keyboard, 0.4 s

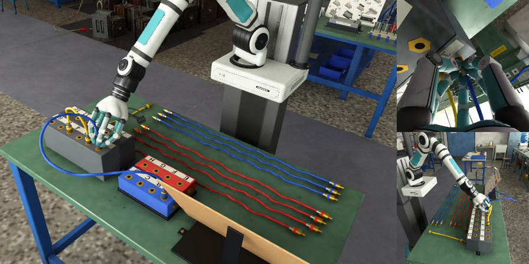R -277 660 871, -37 76 -54, -48 -65 -59, 10, tips 0 -17 142, 14 -6 146, 10 6 144, -5 9 145, -13 -2 147. Base. Camera 798, 4 57 82, 100 -6 0

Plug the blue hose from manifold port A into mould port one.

> r4 z9
